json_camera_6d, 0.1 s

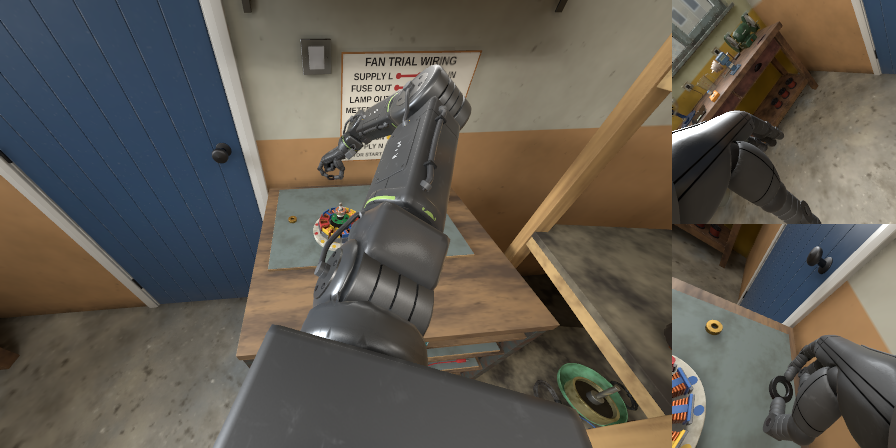R -15 -152 783, 2 75 66, -91 -26 32, 12, tips 14 22 90, 15 56 91, 6 38 52, -9 36 47, -18 35 43. L -505 398 70, 0 73 68, 97 18 -19, 81, tips 13 10 103, 18 -89 104, 3 -90 105, -11 -90 102, -24 -88 86. Base. Head -75 43. Camera 1405, 0 -73 -68
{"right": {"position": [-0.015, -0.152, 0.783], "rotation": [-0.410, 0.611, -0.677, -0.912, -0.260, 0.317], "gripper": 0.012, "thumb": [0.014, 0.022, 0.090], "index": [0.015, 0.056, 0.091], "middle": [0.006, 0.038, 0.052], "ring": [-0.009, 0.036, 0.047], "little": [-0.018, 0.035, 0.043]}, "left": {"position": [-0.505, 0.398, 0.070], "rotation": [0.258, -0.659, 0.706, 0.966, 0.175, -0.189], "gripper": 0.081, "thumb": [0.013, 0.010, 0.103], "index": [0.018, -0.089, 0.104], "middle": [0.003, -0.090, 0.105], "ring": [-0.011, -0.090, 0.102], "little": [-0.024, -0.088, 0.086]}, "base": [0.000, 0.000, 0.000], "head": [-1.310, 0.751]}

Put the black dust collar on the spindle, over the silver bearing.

{"right": {"position": [-0.001, -0.122, 0.723], "rotation": [-0.220, 0.636, -0.739, -0.975, -0.121, 0.187], "gripper": 0.000, "thumb": [0.015, 0.033, 0.086], "index": [0.016, 0.045, 0.086], "middle": [0.006, 0.038, 0.052], "ring": [-0.009, 0.035, 0.047], "little": [-0.018, 0.035, 0.043]}, "left": {"position": [-0.505, 0.398, 0.070], "rotation": [0.258, -0.660, 0.705, 0.966, 0.177, -0.188], "gripper": 0.081, "thumb": [0.013, 0.010, 0.103], "index": [0.018, -0.089, 0.104], "middle": [0.003, -0.090, 0.105], "ring": [-0.011, -0.090, 0.102], "little": [-0.024, -0.088, 0.086]}, "base": [0.000, 0.000, 0.000], "head": [-1.308, 0.751]}
